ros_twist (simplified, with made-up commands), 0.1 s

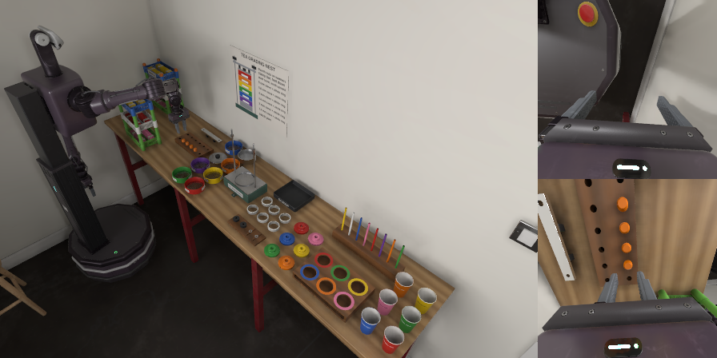R 518 -262 889, 0 0 -100, -99 14 0, 34. L 74 293 393, 0 0 -100, 0 100 0, 110. Base. Camera -569 -1814 2101, 58 48 -66, 63 -78 0

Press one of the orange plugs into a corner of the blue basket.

right_twist: {linear: {x: -0.003, y: 0.002, z: -0.004}, angular: {x: 0.00, y: 0.00, z: 0.00}}
right_gripper: {position: 0.034}
left_twist: {linear: {x: 0.000, y: 0.000, z: 0.000}, angular: {x: 0.00, y: 0.00, z: 0.00}}
left_gripper: {position: 0.110}
cmd_vel: {linear: {x: 0.000, y: 0.000}, angular: {z: 0.00}}
